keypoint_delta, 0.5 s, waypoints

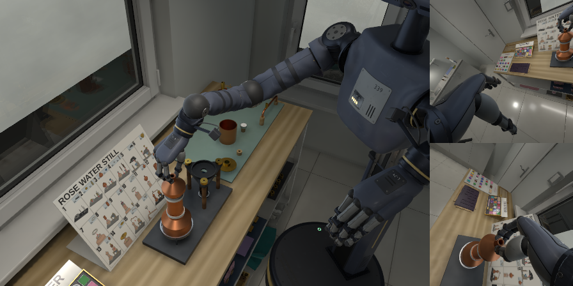R -113 778 726, -1 100 -1, -74 -1 -67, 9, tips 14 35 124, 25 59 126, 5 58 125, -10 43 56, -22 42 51. L 280 557 410, 0 100 0, 94 0 33, 96, tips 15 12 123, 21 -106 124, 4 -106 125, -13 -107 122, -28 -104 102. Base. Camera 1077, 1 66 75, 100 -2 0

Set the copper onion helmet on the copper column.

R499508501494500493507501505t503517494i496486495m501494498r500499500l500500500 L500500500 B500500500
